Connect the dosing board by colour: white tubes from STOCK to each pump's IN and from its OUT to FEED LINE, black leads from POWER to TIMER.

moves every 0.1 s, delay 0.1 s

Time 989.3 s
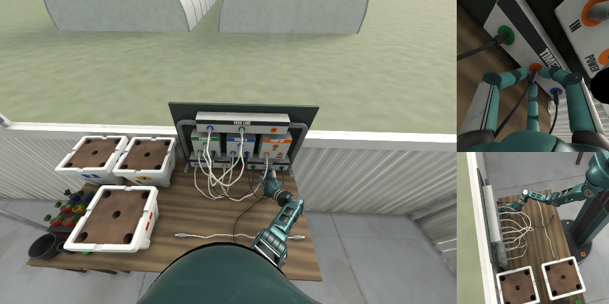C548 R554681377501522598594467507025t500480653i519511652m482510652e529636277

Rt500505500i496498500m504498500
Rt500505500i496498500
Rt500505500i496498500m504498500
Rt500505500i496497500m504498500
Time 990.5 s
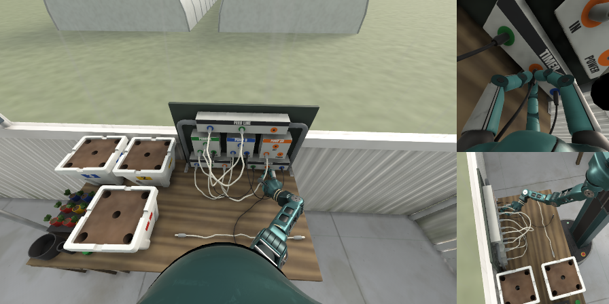C548 R554680377501522598594467507006t500491651i510506651m490506651e530636277

R501498505
R501499508
R501499510
R501498511
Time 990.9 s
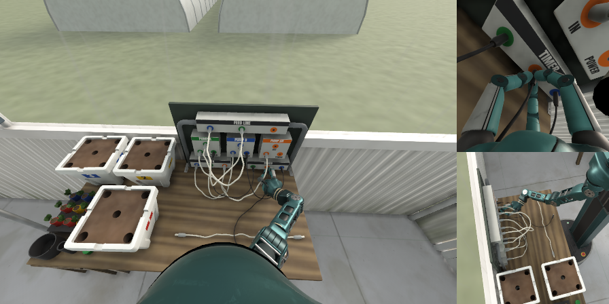C548 R554680379500522598594467507005t500491651i510506651m490506651e530635279

R501498513
R501498515
R502498516
R502497514
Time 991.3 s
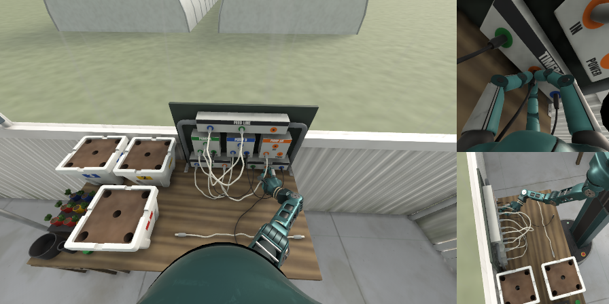C548 R554680380500522597594467507005t500491651i510506651m490506651e531634281

R502497515
hold
hold
R502497512
R502498509
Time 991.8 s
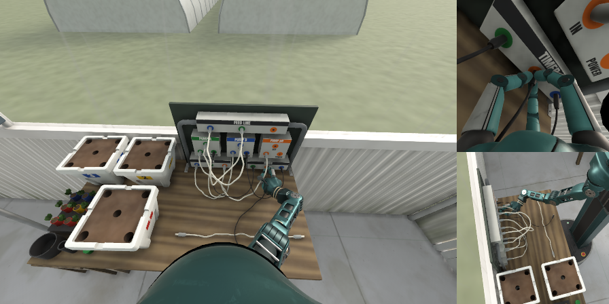C548 R554680381500522597594467507005t500491651i510506651m490506650e531634282

R501498506
R501498504
R501499501
R500499499
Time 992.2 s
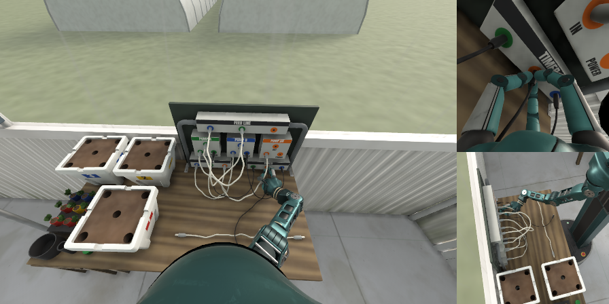C548 R554680379501522598594467507005t500491651i510506651m490506651e530635279

R500499499
hold
hold
Rt500521487i474485480m526485480
Rt500501500i499500500m501500500
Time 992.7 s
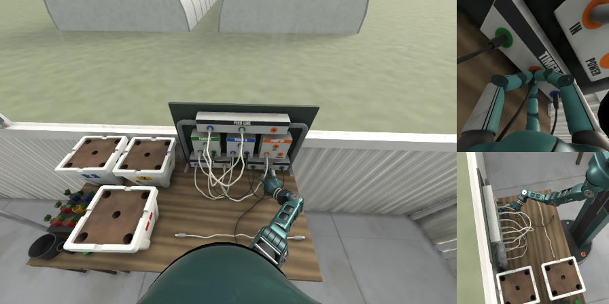C548 R554680379501522598594467507005t500491651i510506651m490506651e530635278

Rt500499500i501500500m499500500
Rt500499500
Rt500499499i501500499m499500499
Rt500499499i501501499m499501499
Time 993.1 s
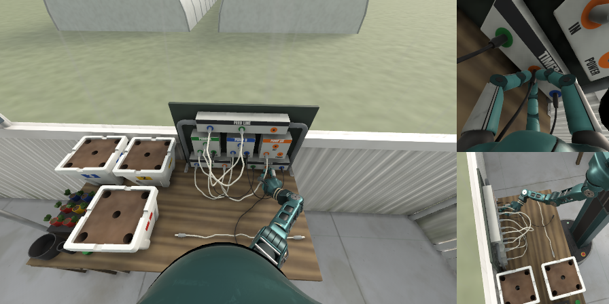C548 R554680379501522598594467507011t500487652i513507652m488507652e530635278

Rt500494499i505503500m495503500
Rt500492500i505503501m494503501
Rt500493501i504502501m496502501
Rt500497501
R501499496
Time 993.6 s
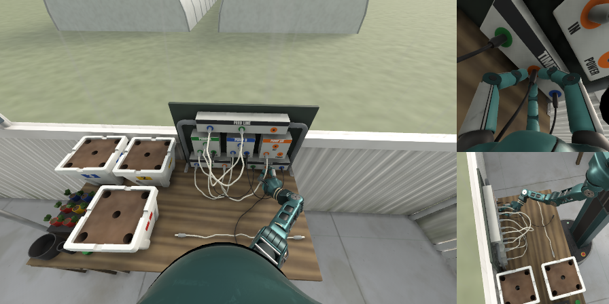C548 R554680379501522598594467507023t500480652i517510652m483510652e530635278

R502498489
R504496479499500500500
R507492470497500500500
R509489464496501500500
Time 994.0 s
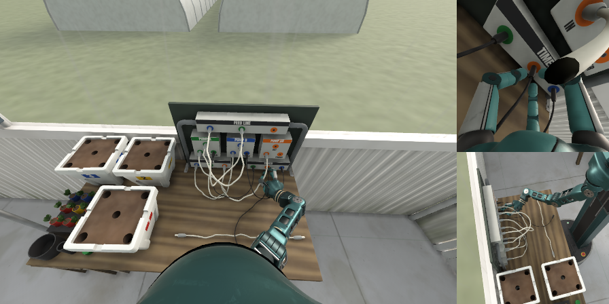C548 R555679374501523597594467507024t500479652i517510652m483510652e528638274

R509486463496501500500
R508484463495502501500
R508482463494503501500
R506483467495503500500
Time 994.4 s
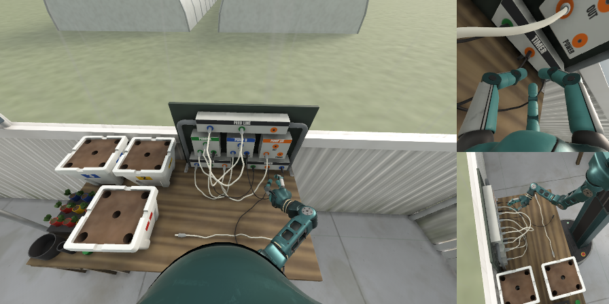C548 R559673357502530595594468508024t500479652i517510652m483510652e523643263

R504485474495502500500
R502489483496502501500
R501495493
hold
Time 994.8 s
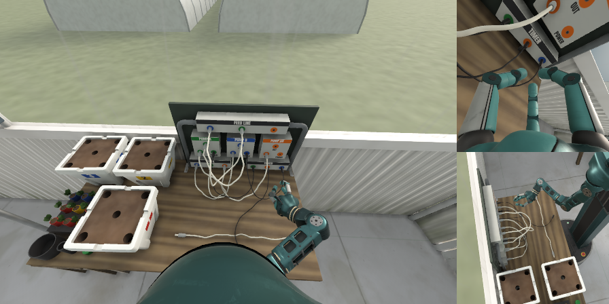C548 R561667346506537593595469507024t500479652i517510652m483510652e520646257

hold
hold
R500498500
R500494500e500495500
R500488500e500488500
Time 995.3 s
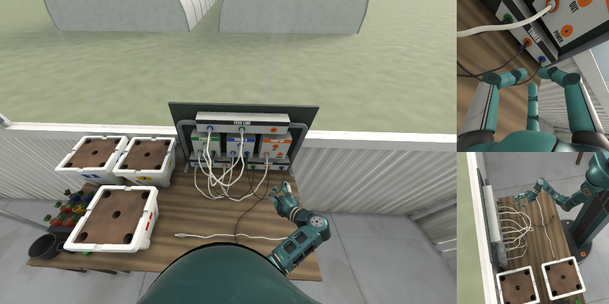C548 R561666345506537593595469506024t500479652i517510652m483510652e520646257

R500483500e500482500
R500478500e500479500
R500474500e501478500
R500475500e501479500
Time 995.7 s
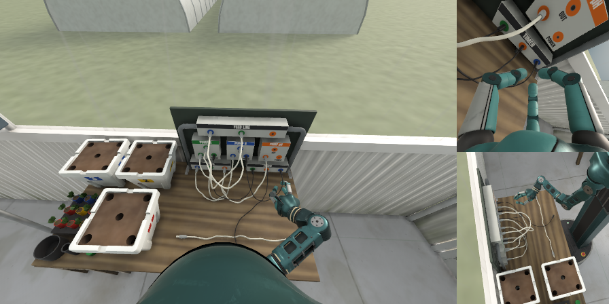C548 R561666345506537593595469506024t500479652i517510652m483510652e520646257

R500479500e500480500
R500480501e500480500
R500480501e500480500
R500481500e500480500
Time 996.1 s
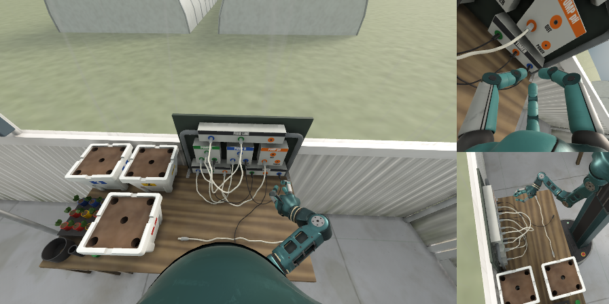C548 R561665345506537593595469506024t500479652i517510652m483510652e520646257

R500481500e500480500
R500480500e500480500
R500480500e500480500
R500480500e500480500
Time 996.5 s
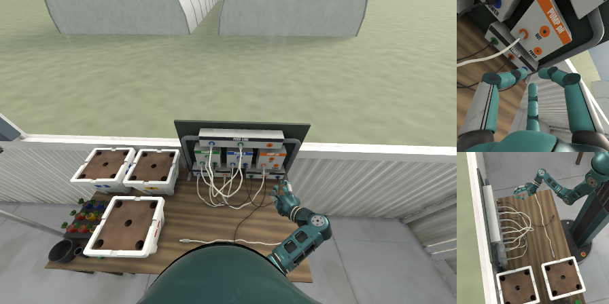C548 R561665345506537593595469506024t500479652i517510652m483510652e520646257

R500480500e500480500
R500480500e500480500
R499480500e500480500
R499480500e500480500
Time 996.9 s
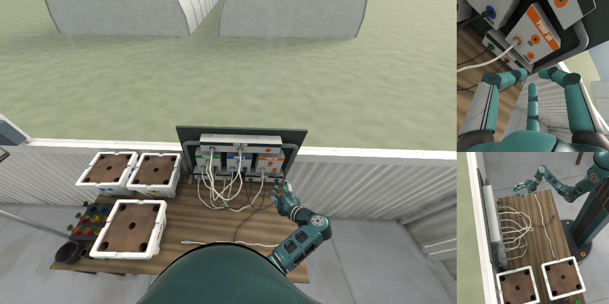C548 R561665345506537593595469506024t500479652i517510652m483510652e520646257

R500483500e500480500
R500488500e500481500
R500494500e500489500
hold
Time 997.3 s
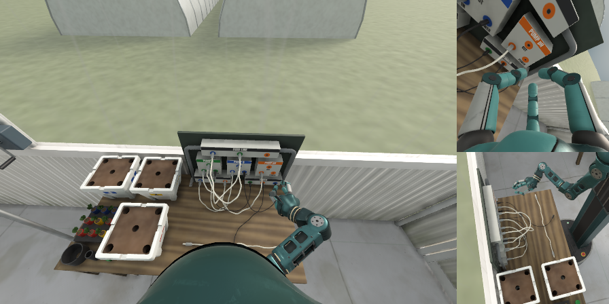C548 R561666345506537593595469506024t500479652i517510652m483510652e520645257

hold
hold
hold
R500503498499497498500
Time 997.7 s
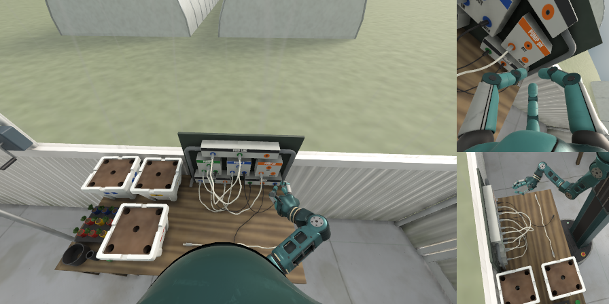C548 R561667345506537593595469506024t500479652i517510652m483510652e520646257

R500508497498493495500
R500513497497489492500
R499516497497486491500
R498518496497485491500
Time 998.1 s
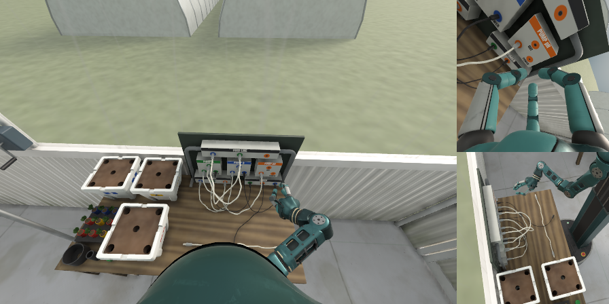C548 R561670344500539592591463516024t500479652i517510652m483510652e522645258

R498518495497485490500
R499517495497485490500
R498516494497484490500
R498515494497484490500
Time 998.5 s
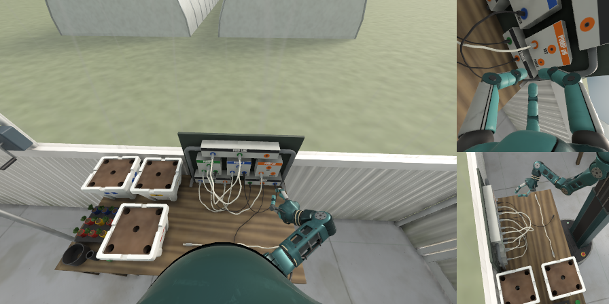C548 R560679342483545588577450540024t500479652i517510652m483510652e527642262

R498515495498484491500
R498514495498484492500
R498513494498484491500
R497513493498484491500
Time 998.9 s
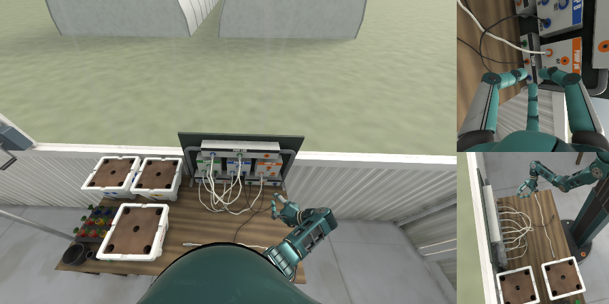C548 R558686339468550580557442559024t500479652i517510652m483510652e532639266

R496512493499484492500
R496510493499484493500
R497509493498483493500
R496509493498483493500
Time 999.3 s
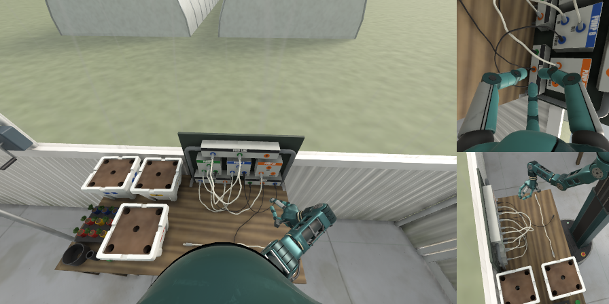C548 R557691335455556570533438571024t500479652i517510652m483510652e535637269

R496508493499483493500
R495507492499483493500
R495506491498483494500
R495505491498483494500
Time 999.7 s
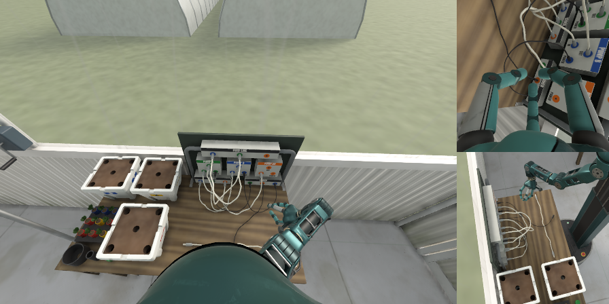C548 R554695331445562555507437577024t500479652i517510652m483510652e536635273

R495505491498483494500
R494504491498483494500
R493503491498483494500
R493503491498483494500
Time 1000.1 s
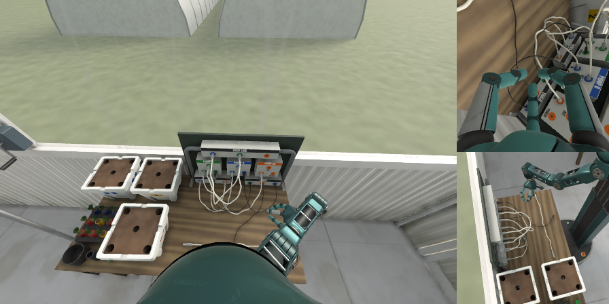C548 R552697327438569538481440578024t500479652i517510652m483510652e536634275

R493503491498483495500
R493502490498483495500
R492502490498482495500
R492502490498482495500
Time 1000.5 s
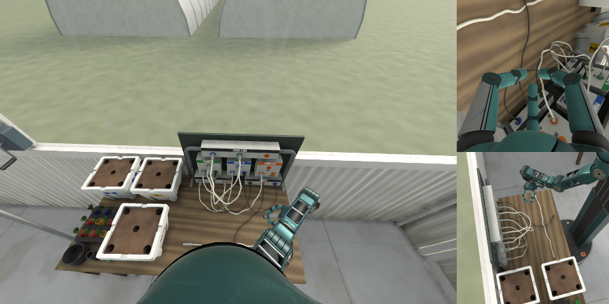C548 R549698322436575519456445571024t500479652i517510652m483510652e532635277

R492501490498482495500
R491501490498483496500
R491501490499483496500
R490500489499482496500
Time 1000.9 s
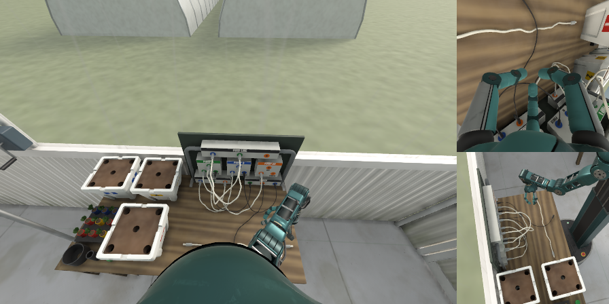C548 R545699317439579500435450557024t500479652i517510652m483510652e527637277

R490500489498482496500
R490500489498482496500
R489500489498482496500
R488500489498483497500
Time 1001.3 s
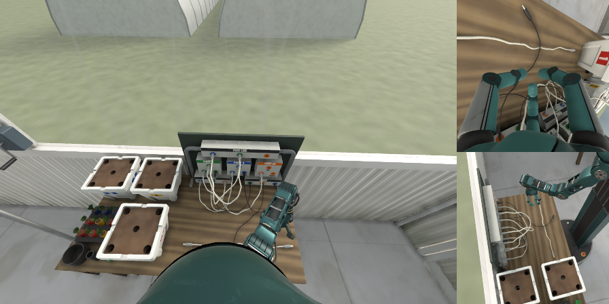C548 R541699311447583482418456537024t500479652i517510652m483510652e521640275

R489500489498483497500
R489500489498482496500
R488499489498482496500
R488499488498482497500
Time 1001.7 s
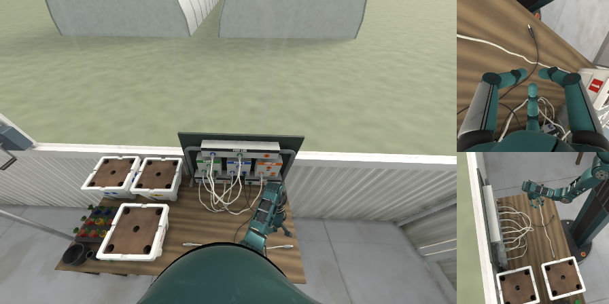C548 R536699306459585466409462515024t500479652i517510652m483510652e514644270

R488500488498482497500
R487499488498482496500
R487499488498483496500
R487499488498483496500
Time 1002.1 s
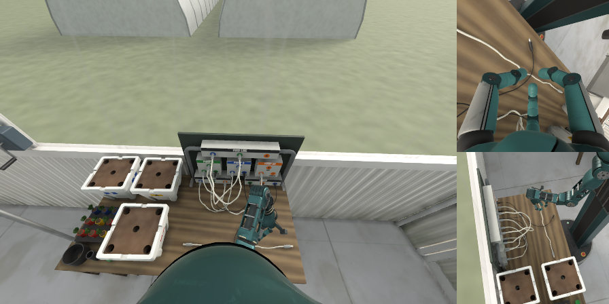C548 R531699300476586454406468490024t500479652i517510652m483510652e507646264

R487499488498483496500
R489499489498485497500
R491500491498488498500
R494500494499492498500
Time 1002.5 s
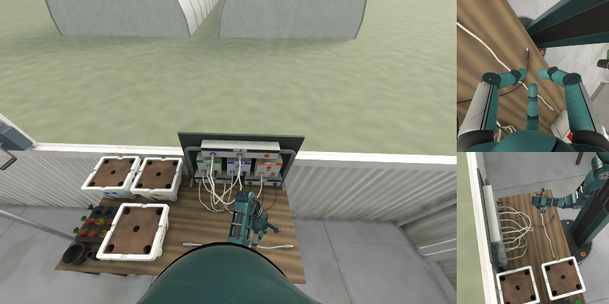C548 R527698295492585448409472468024t500479652i517510652m483510652e502648256

R497500497500495499500
R498500499
hold
hold
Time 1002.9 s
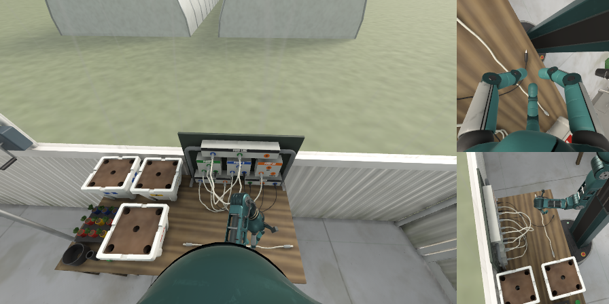C548 R525698294497585447411473463024t500479652i517510652m483510652e500649253

hold
R499503499498497499500
R497507497496493499500
R494511495494488499500
R492514495493485499500
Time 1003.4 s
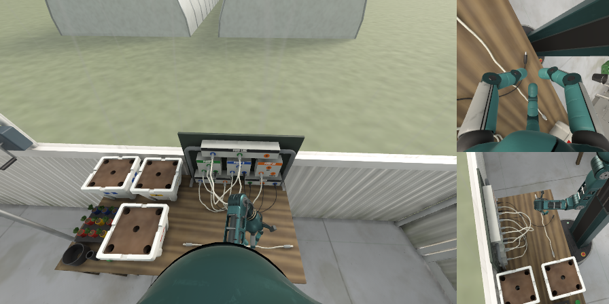C548 R524700293502583444414473457024t500479652i517510652m483510652e500649253

R492515494493485498500
R492516493493485497500
R492516494493484498500
R492516495493484498500
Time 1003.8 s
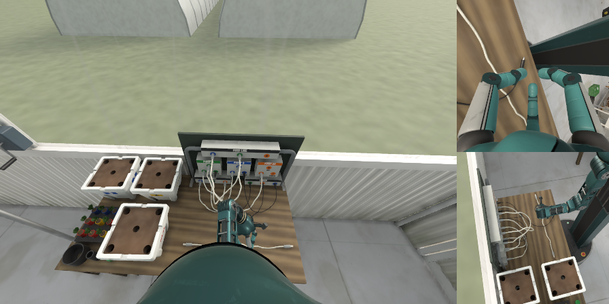C548 R522707290519575437425470441024t500479652i517510652m483510652e499649251

R492517494493485498500
R491517494494485498500
R492517494494485498500
R493519494495485498500
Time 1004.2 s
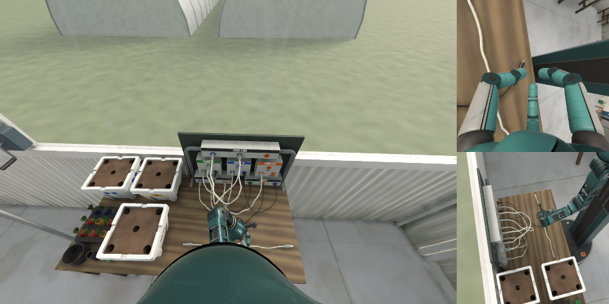C548 R518714288537568436440465428024t500479652i517510652m483510652e498649250

R493522494495484498500
R493525494495485498500
R495526496497489499500
R497524498499494500500
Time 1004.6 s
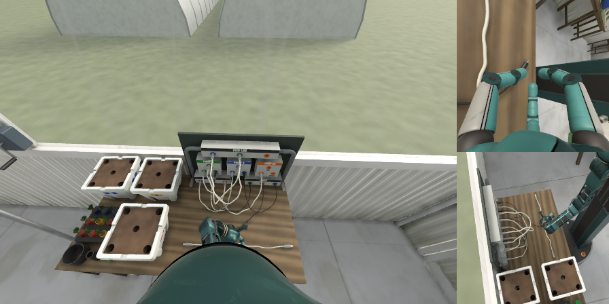C548 R516724285554561441456461419024t500479652i517510652m483510652e496649251

R499517499499498500500
R500510500500499500500
R500504500
R500501500
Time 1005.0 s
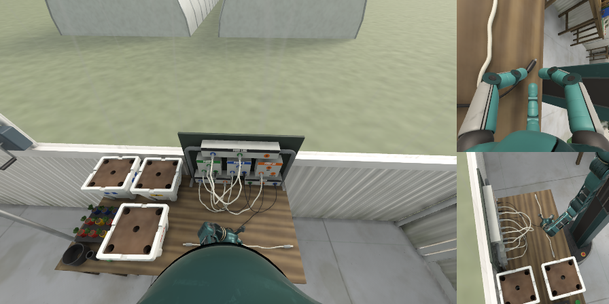C548 R516731284556560443459460418024t500479652i517510652m483510652e494649254

hold
hold
R505501495500501500500t500502499i497498499m503498499
R511503491500502500500t500512495i485492493m514492493
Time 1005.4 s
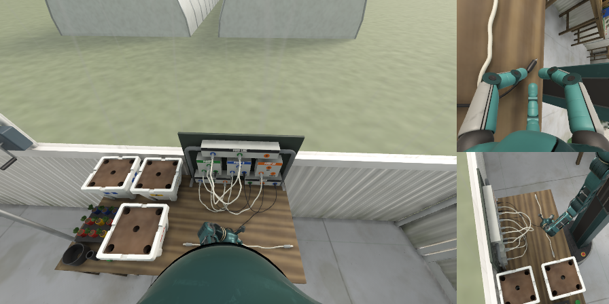C548 R516731285556560443459460418024t500479652i517510652m483510652e494649254

R513504489t500504499i495497498m505497498
R512504490500501500500t500512494i485491491m515491491
R508507493500501500500t500494503i508505504m493504504
R504511496
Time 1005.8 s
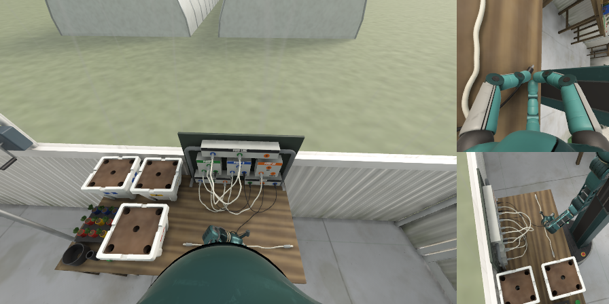C548 R521733280554560441457460419001t500489648i507504647m493504647e496649251

R501511499
R501507500
R500503501m498501501
Rm498501501
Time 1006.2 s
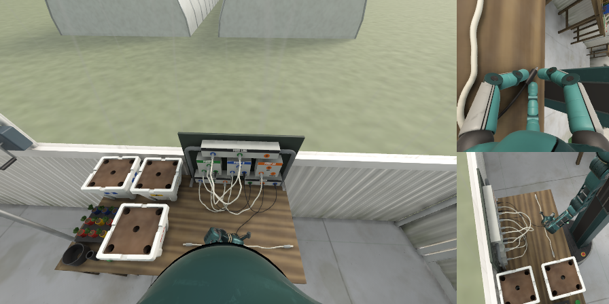C548 R522736279555560441457460419018t500483651i516509652m485509652e496649253

Rt500497501
Rt500496502
Rt500507501m509495499
Rt500518497m517490492
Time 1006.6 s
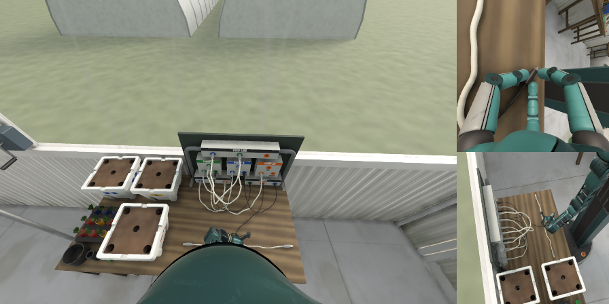C548 R522736280555560441457460419019t500483651i517510652m485509652e496649254

Rt500517497m516491492
R500502498t500512497m513492492
Rm514491491
hold
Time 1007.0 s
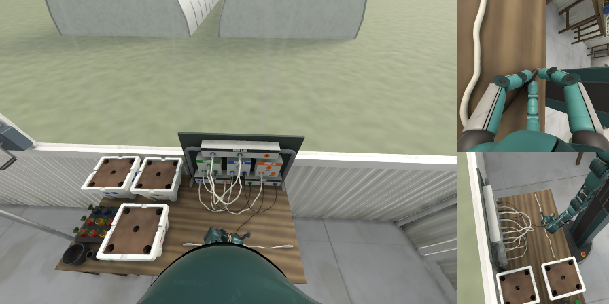C548 R522736280555560442457460419013t500489654i517510652m487507652e496649254

Rt499509496
hold
Rt499509496
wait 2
R501496498500501501500
R502488499500503501500
R504479504501509502500
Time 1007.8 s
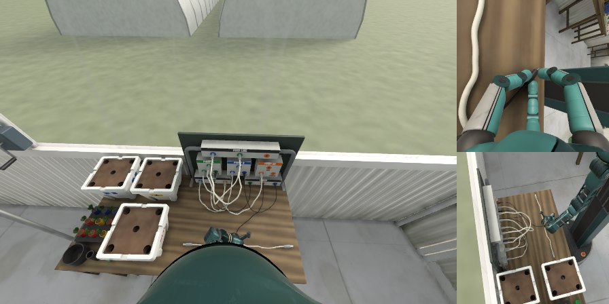C548 R522735279554560441456460419012t500489654i517510652m488507652e496649252

R507476508502514503500m513492492
R509479509502517504500
R509484510502518504500
R509487511502517503500
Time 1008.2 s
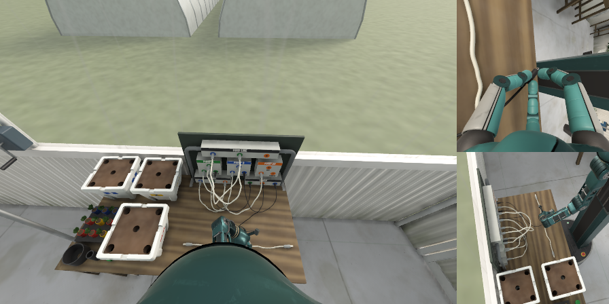C548 R525726283536565433442460429012t500489654i517510652m488507652e498649251

R509489510502517503500m513493492
R509491510503518503500
R509492509503518503500
R509492509502517502500
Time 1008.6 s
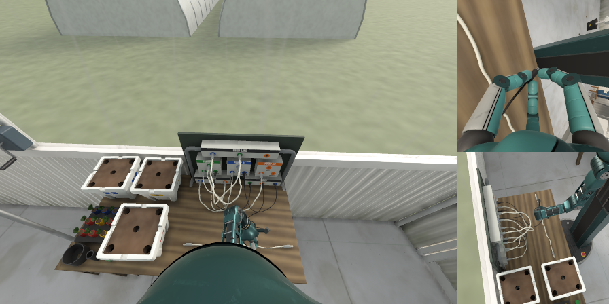C548 R528721287514569429427459446012t500489654i517510652m488507652e500648257

R508493510503517502500
R508493510503517502500
R509493510503517503500
R509494510503517503500
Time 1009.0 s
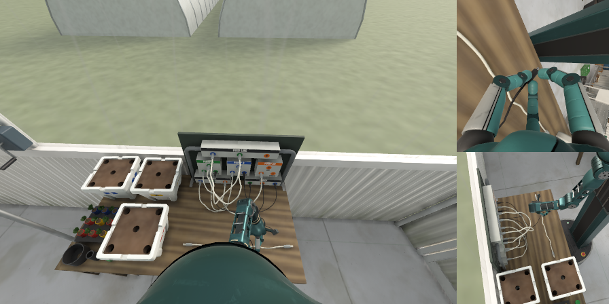C548 R531718291492572431416458465012t500489654i517510652m488507652e504647264

R508494509503518502500
R509494510503518502500
R509494510503518502500
R508494511503517502500
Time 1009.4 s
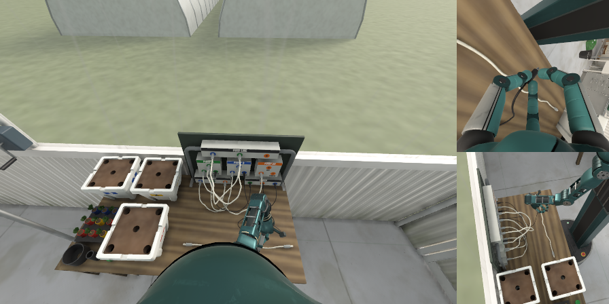C548 R534716296471575440411455487012t500489654i517510652m488507652e510644270

R508494511503517502500
R508495511503518502500
R508495510503518503500
R508494510502518503500
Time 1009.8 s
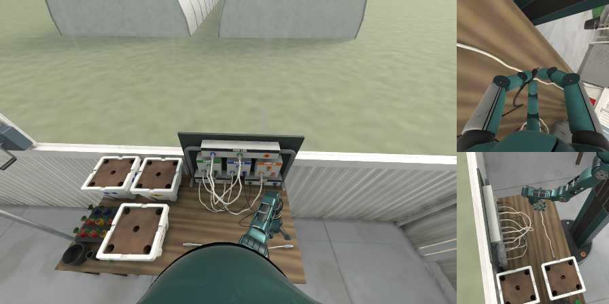C548 R537713301454576454413452509012t500489654i517510652m488507652e516642274

R508494511502518502500
R508494512502517502500
R508494512503517502500
R508495511503518502500
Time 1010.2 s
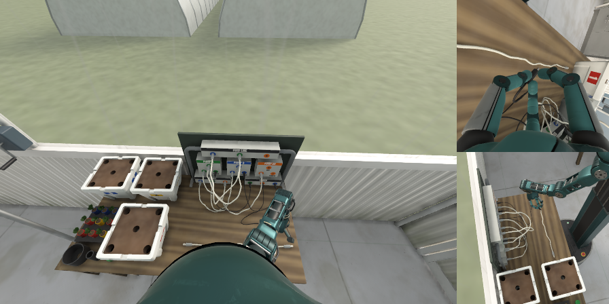C548 R540711307441575471420448530012t500489654i517510652m488507652e523638278

R508495511502518502500
R508494512502518503500
R508494512502518503500
R507494512502518502500
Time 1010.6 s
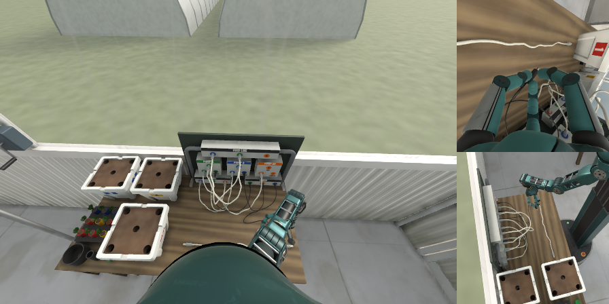C548 R544708312432573491433444549012t500489654i517510652m488507652e529635279

R507493513502518502500
R507493513502518503500
R507493512502518503500
R508493512502517502500
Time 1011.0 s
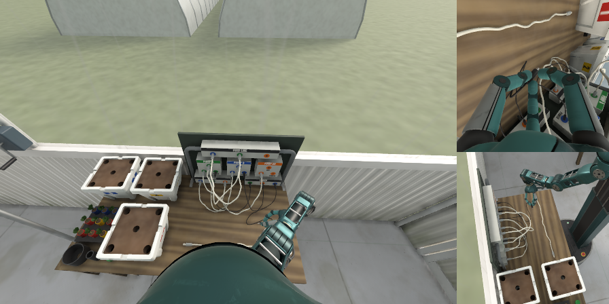C548 R547705319430570513451440564012t500489654i517510652m488507652e534633278

R507492513502517502500
R507491514502518502500
R506491513502518502500
R506490513501518503500
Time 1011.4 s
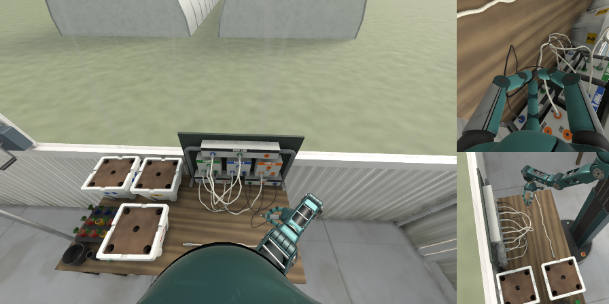C548 R550702325435568533472437573012t500489654i517510652m488507652e535633277

R506490514501518503500
R506489514501518502500
R506489513501518502500
R505488513501518503500
